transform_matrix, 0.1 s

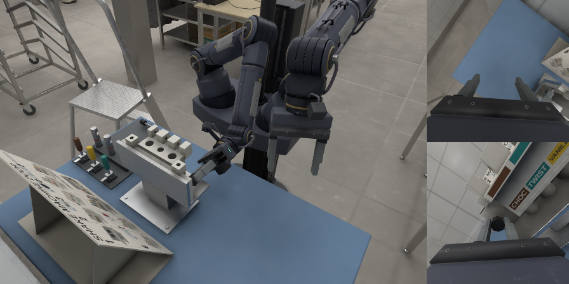R 556 142 130, 100 0 0, 0 -65 -76, 29. L 496 368 266, 29 17 -94, 50 -86 0, 80. Base. Camera 941 491 710, -60 -45 -66, -60 80 0
right matrix: 0.000 -0.004 1.000 0.556 -0.764 -0.646 -0.002 0.142 0.646 -0.764 -0.003 0.130; gripper: 0.029
left matrix: 0.813 0.503 0.292 0.496 0.473 -0.864 0.170 0.368 0.338 0.000 -0.941 0.266; gripper: 0.080
base: 0.000 0.000 0.000

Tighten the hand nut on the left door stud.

right matrix: 0.001 -0.005 1.000 0.556 -0.975 -0.221 0.000 0.142 0.221 -0.975 -0.006 0.129; gripper: 0.020
